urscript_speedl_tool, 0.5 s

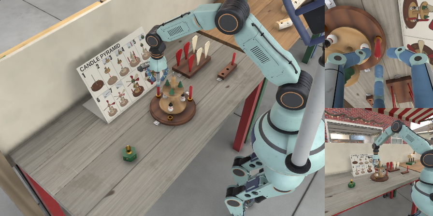R -33 1017 1099, 0 100 0, -6 0 100, 33, tips 0 -25 146, 21 12 146, -21 12 147. Base. Camera 1149, -1 74 67, 100 1 0

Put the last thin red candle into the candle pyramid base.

speedl(in_tool([-0.117, 0.100, -0.072, -0.01, 0.00, -0.21]), a=5)
rq_move(195)
set_thumb([0.000, 0.000, 0.000])
set_index([0.000, 0.000, 0.000])
set_middle([0.000, 0.000, 0.000])
set_base([0.000, 0.000, 0.000])
